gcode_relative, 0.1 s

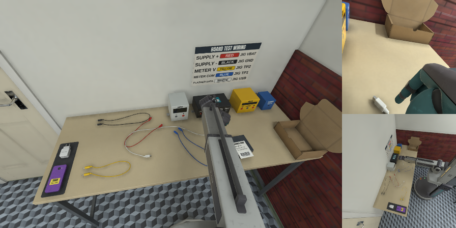R 732 -169 58, 30 -15 -94, -44 -90 0, 11, tips 15 27 122, 15 68 123, 6 36 87, -9 31 79, -18 33 70. Base. Head 0 46. Camera 35 171 849, 69 0 -72, 0 -100 0

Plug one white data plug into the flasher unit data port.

G91 G1 X1.4 Y-2.7 Z-2.8 A0.0 B0.0 C-1.5 S9.6
M100 (thumb) 0.2 0.9 0.0
M100 (index) -0.2 -1.2 0.4
